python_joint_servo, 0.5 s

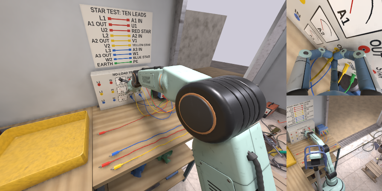R joints 0 11 80 0 23 61, 715 -3 989, 78 -1 -62, 30 -87 39, 6, tips 0 -14 132, 5 3 130, -12 7 132. Torso joints 40. Base. Head -24 30. Camera 100 173 1307, 79 -35 -51, -41 -91 0
arm.servo_j([0.004, 0.199, 1.402, -0.005, 0.403, 1.062])
arm.gripper.move(0.006)
arm.move_thumb(0.000, -0.014, 0.132)
arm.move_index(0.005, 0.003, 0.130)
arm.move_middle(-0.012, 0.007, 0.132)
torso.move(0.040)
base.move(0.000, 0.000, 0.000)
head.move(-0.420, 0.532)

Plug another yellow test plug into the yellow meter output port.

arm.servo_j([0.008, 0.201, 1.425, 0.021, 0.330, 1.029])
arm.gripper.move(0.000)
arm.move_thumb(0.000, -0.005, 0.126)
arm.move_index(0.001, 0.000, 0.127)
arm.move_middle(0.000, -0.001, 0.123)
head.move(-0.419, 0.532)
